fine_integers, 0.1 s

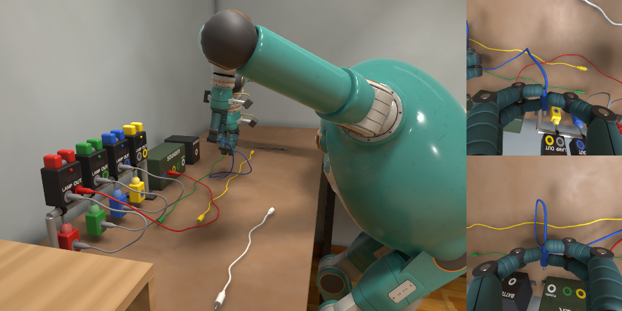R 441 -59 93, 7 -25 -96, 9 96 -25, 3, tips 0 -11 130, 12 8 131, -12 10 132. L 442 126 171, 16 1 -99, -15 99 -1, 3, tips 0 11 129, 12 -9 129, -12 -9 131. Base. Camera 177 1029 414, 22 -93 -29, -97 -23 0
44135,-5869,9329,1255,30350,-3876,330,0,-1113,12979,1151,836,13059,-1152,1018,13156,44181,12642,17057,-2235,29740,-39,317,0,1103,12910,1152,-902,12904,-1152,-945,13065,0,0,0

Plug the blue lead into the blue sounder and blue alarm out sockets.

44098,-5792,9365,1256,30340,-3899,0,0,514,11805,1151,-361,12252,-1152,-586,12170,44141,12721,17074,-2236,29740,-70,0,0,-384,11889,1152,154,12336,-1152,475,12283,282,2801,369
